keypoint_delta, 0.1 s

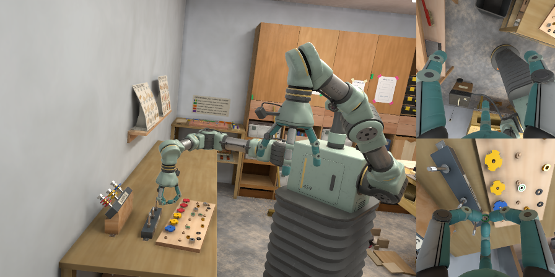R -123 593 1296, 0 100 0, 61 0 -79, 15, tips 0 -16 132, 13 8 132, -13 7 132. L 219 207 770, 0 100 0, -70 0 72, 142, tips 0 82 147, 71 -41 147, -71 -41 147. Base. Camera 711, 2 22 98, 99 -10 0

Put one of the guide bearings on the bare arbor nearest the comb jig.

R466498566510500491489500511t500509494i489493491m511494492 L500500499 B500500500
